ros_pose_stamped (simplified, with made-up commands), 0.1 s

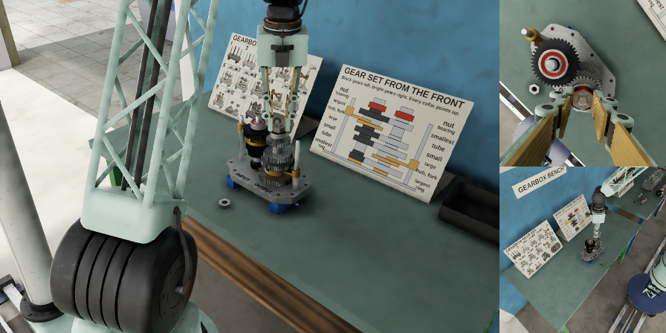R 659 276 243, 0 0 -100, 66 -75 0, 30. Camera -160 -394 798, 61 57 -55, 69 -73 0
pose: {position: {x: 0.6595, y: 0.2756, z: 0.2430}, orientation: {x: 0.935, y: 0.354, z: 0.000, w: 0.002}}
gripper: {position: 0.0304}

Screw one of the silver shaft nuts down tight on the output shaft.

pose: {position: {x: 0.6603, y: 0.2761, z: 0.2420}, orientation: {x: 0.940, y: 0.342, z: 0.000, w: 0.002}}
gripper: {position: 0.0457}
